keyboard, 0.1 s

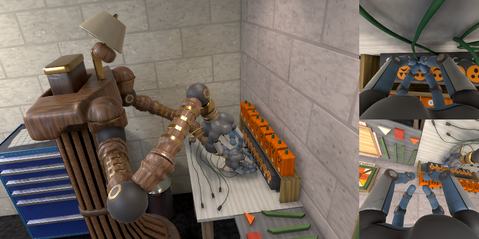R 148 574 863, 42 90 14, 38 -31 87, 35, tips 0 -28 179, 27 0 178, 0 27 178, -27 0 178. L 332 944 1192, 82 57 -5, -37 58 73, 4, tips 0 15 176, 16 -7 177, 1 -8 173, -9 3 173. Base. Camera 986, -5 44 89, 99 10 0

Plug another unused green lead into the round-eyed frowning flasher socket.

L> d4 r1 w1 j1 x4
